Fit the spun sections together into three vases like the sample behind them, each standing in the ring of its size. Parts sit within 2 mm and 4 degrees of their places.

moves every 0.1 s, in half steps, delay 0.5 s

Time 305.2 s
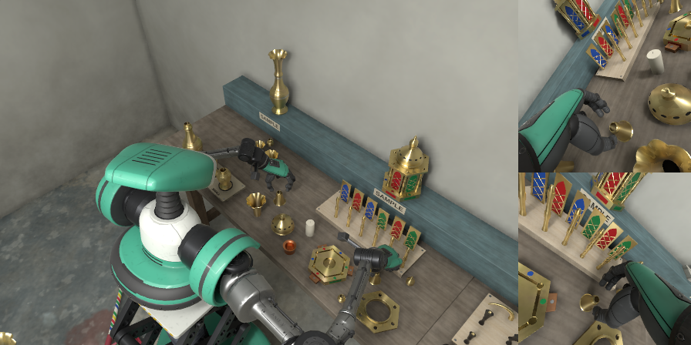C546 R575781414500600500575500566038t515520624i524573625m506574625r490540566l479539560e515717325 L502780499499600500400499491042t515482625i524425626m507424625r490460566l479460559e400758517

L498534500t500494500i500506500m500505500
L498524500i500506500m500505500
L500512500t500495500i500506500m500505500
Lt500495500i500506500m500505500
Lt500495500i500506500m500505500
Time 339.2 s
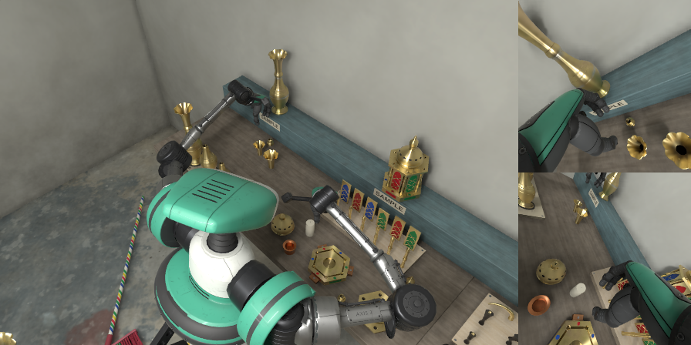C546 R530755450501600501514499599039t515520625i524574626m506574625r490540566l479539560e574727356 L487756573501600500447500415045t515483625i524423625m506423625r490460566l478461560e412739503

L507526508500464500500
L507526508500464500500
L507526506500464500500
L507528506500462500500
L507528508501462502500
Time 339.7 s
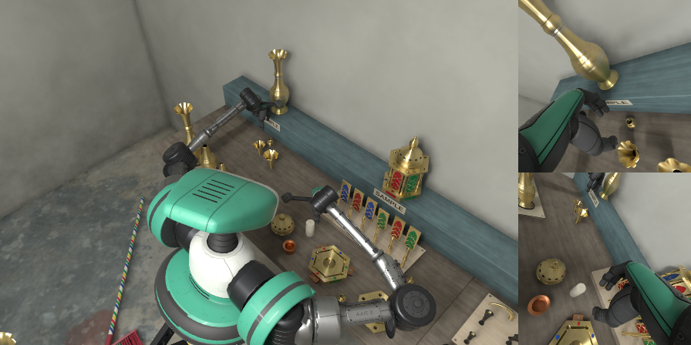C546 R530755450501600501514499599039t515520625i524574626m506574625r490540566l479539560e574727356 L490764575500600500482500402045t515483625i524423625m506423625r490460566l478461560e418742504

L507526508501464502500
L507524506500464500500
L507526506500464500500
L507526508500464500500
L507526508500464500500
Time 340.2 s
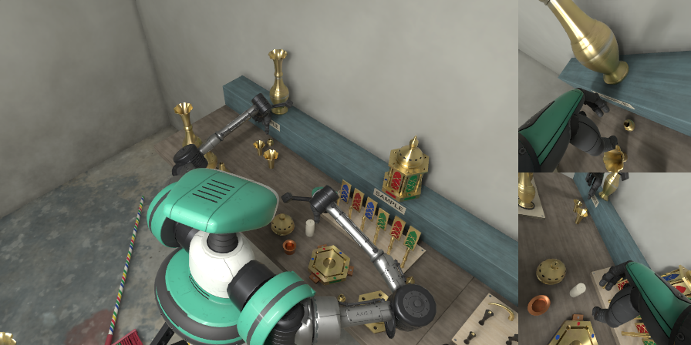C546 R530755450501600501514499599039t515520625i524574626m506574625r490540566l479539560e574727356 L491771577501600500513500401045t515483625i524423625m506423625r490460566l478461560e426744504

L506522504501468502500
L503520503501476502500
L503524503500486500500
L501528502
L500520500
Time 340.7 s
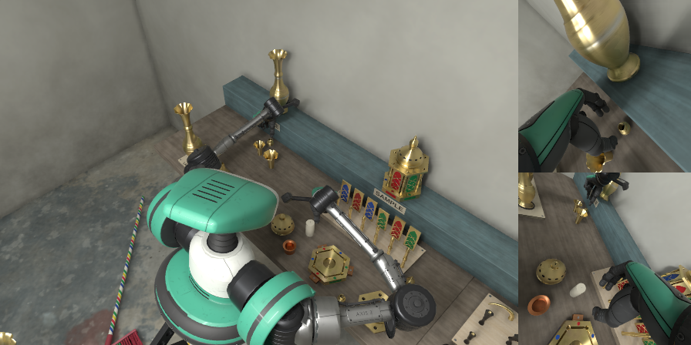C546 R530755450501600501514499599039t515520625i524574626m506574625r490540566l479539560e574727356 L493778579501600499545499411045t515483625i524423625m506423625r490460566l478461560e438745503

hold
L500500500
hold
L500502500
L500512500
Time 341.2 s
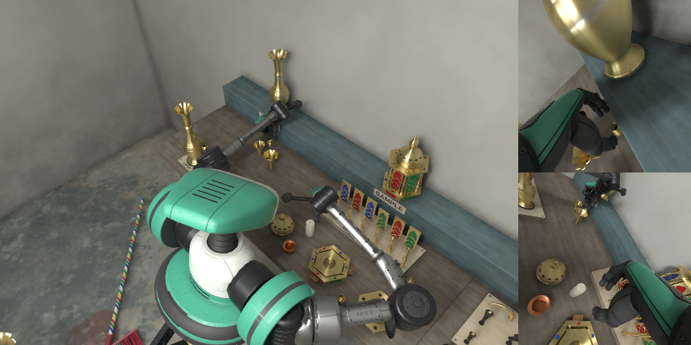C546 R530755450501600501514499599039t515520625i524574626m506574625r490540566l479539560e574727356 L494785580500600500558500419045t515483625i524423625m506423625r490460566l478461560e446745501

L500526500
L500536500
L499538498
L499530498
L500520500502500499500
L500510500
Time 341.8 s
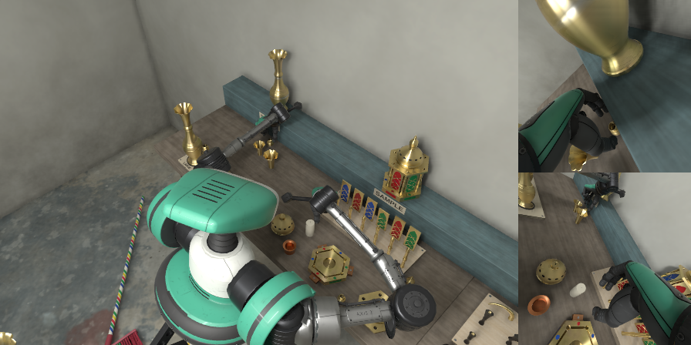C546 R530755450501600501514499599039t515520625i524574626m506574625r490540566l479539560e574727356 L494787580500600500558500418045t515483625i524423625m506423625r490460566l478461560e446746501

hold
hold
L500502500
hold
L500504500
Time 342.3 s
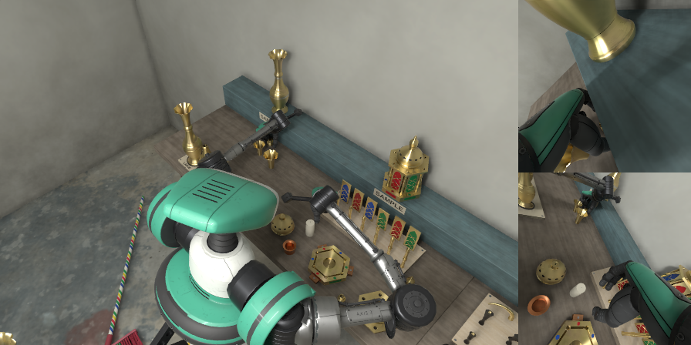C546 R530755450501600501514499599039t515520625i524574626m506574625r490540566l479539560e574727356 L494795580500600500558500418045t515483625i524423625m506423625r490460566l478461560e446749500

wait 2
Lt500494500i500505500m500505500
hold
Li500505500m500505500
Lt500495500i500505500m500505500
Lt500495500i500505500m500505500
Lt500495500i500505500m500505500
Lt500494500i500505500m500505500
Lt500493500i500505500m500505500
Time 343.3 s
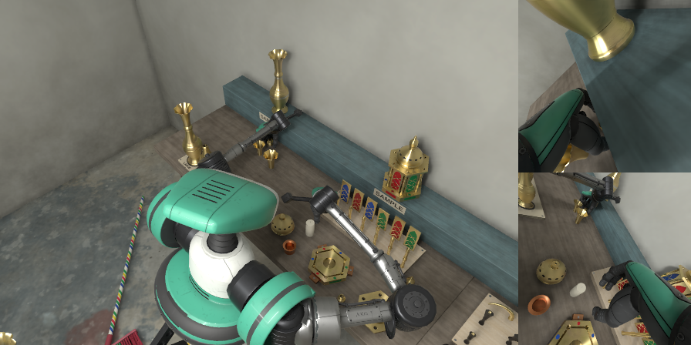C546 R530755449501600501514499599039t515520625i524574626m506574625r490540566l479539560e574727356 L494795580501600500558500418038t515481625i524428625m506428625r490460566l478461560e446749500

Lt500493499i500505500m500505500
Lt500497499i500505500m500503500
Lt501493498i500502499m500502499
Lt501488497i499502498m500503498r500500498l501500498
Lt501483496i499504498m500504498r500500497
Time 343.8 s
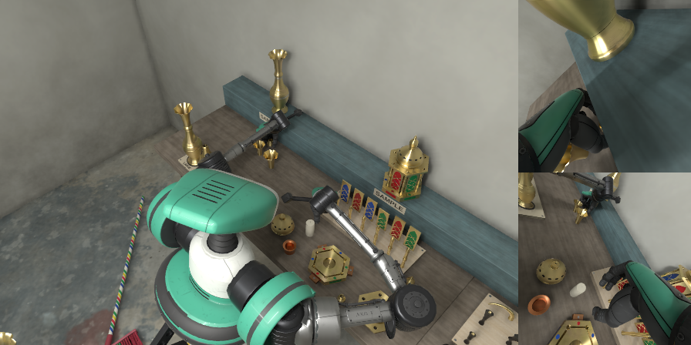C546 R530755449501600501514499599039t515520625i524574626m506574625r490540566l479539560e574727356 L494795580501600500558500418028t515477625i524435625m506435625r490460566l478461560e446749500

Lm500505498l501500497
L498502501t501486497r500500497
L498500501i499506499r500500497l501500497
L498496501
L498492501r500500497l500500498
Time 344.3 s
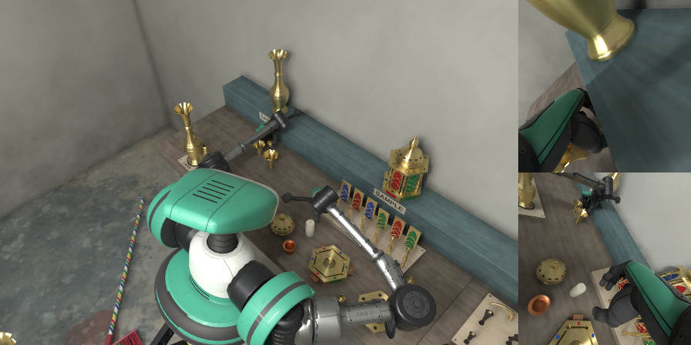C546 R530755450501600501514499599039t515520625i524574626m506574625r490540566l479539560e574727356 L494795580501600500558500418024t515476624i524437625m506437625r490460565l479461559e446749500

L498490501i499506498m500506498l500500498
L500488500
L499484498r500499498l500499498e498488505
L499480498
L500478500
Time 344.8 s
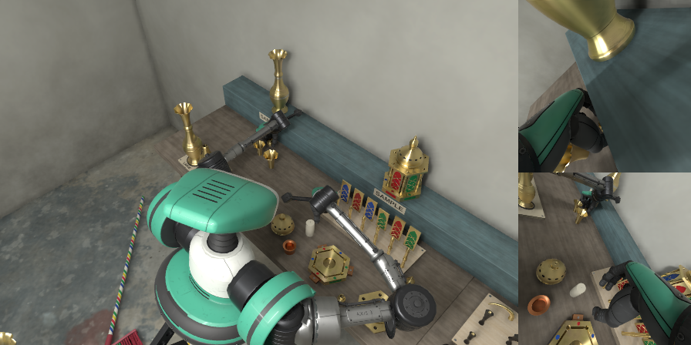C546 R530755450501600501514499599039t515520625i524574626m506574625r490540566l479539560e574727356 L494795580500600500558500418022t515474624i524437626m506436625r490460561l479461555e446749500

L500478500t500488497r500499499l500499499
L500478500
L500482500
L500488500r499499499l500499499
hold
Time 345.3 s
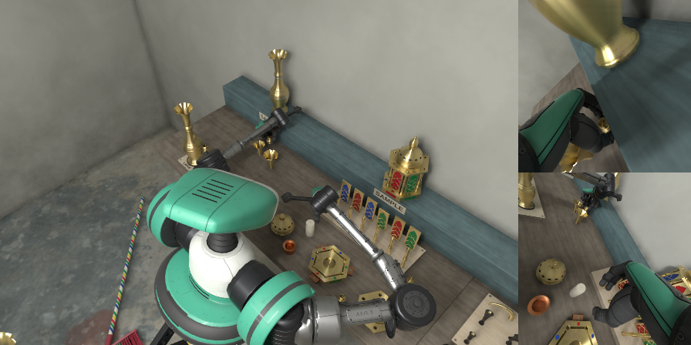C546 R530755450501600501514499599039t515520625i524574626m506574625r490540566l479539560e574726356 L494791580500600500558500419022t515474624i524437625m506436625r490459558l478460552e445747500

hold
hold
L499480498
L499458498
L499428498
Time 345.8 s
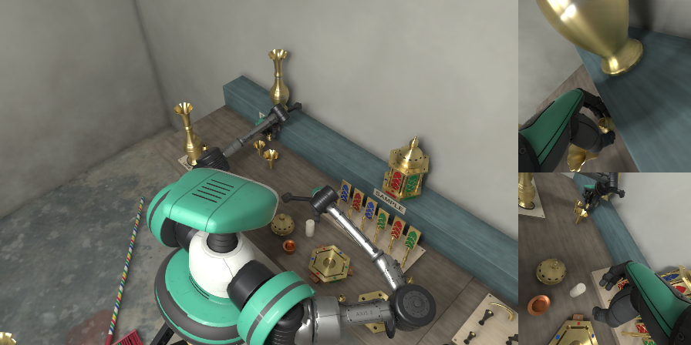C546 R530755450501600501514499599039t515520625i524574626m506574625r490540566l479539560e574727356 L494786580500600500558500418022t515474624i524437625m506436625r490458556l478458551e445746501

L497408497
L488396490
L473398480
L454412464500510500500e434486513
L436430452500520500500
L421456440500526500500
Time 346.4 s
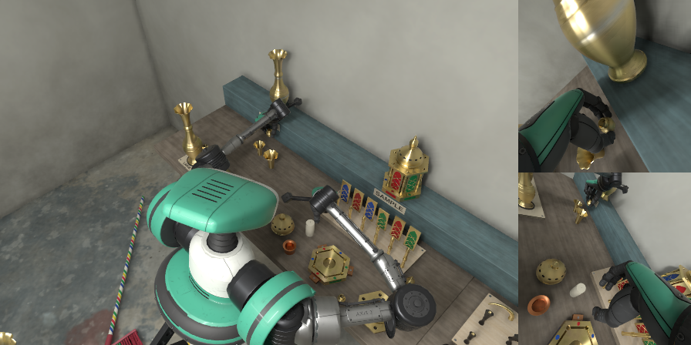C546 R530755450501600501514499599039t515520625i524574626m506574625r490540566l479539560e574727356 L494779580500600500558500418022t515474624i524437625m506436625r490458556l478458551e445743502

L415476434500526500500
L411488429500526500500
L413492431500526500500e356468465
L422492436498522501500
L431492443498520501500
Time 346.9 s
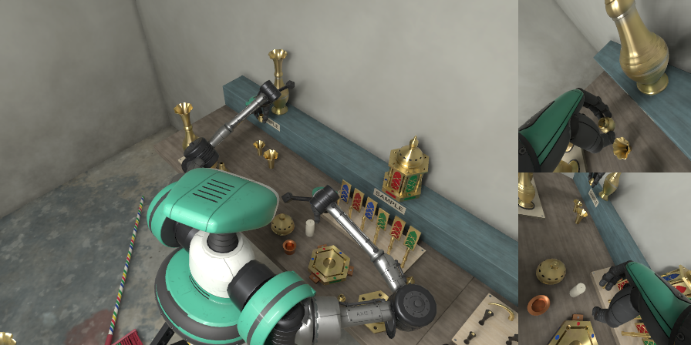C546 R531755450500600501514499599039t515520625i524574626m506574625r490540566l479539560e574727356 L483753572501600501550501413022t515474624i524437625m506436625r490458556l478458551e426739505

L440492450500520500500
L447494456500518500500e412364422
L453494460497516499500e439398425
L459494471497518499500
L461494476500524500500
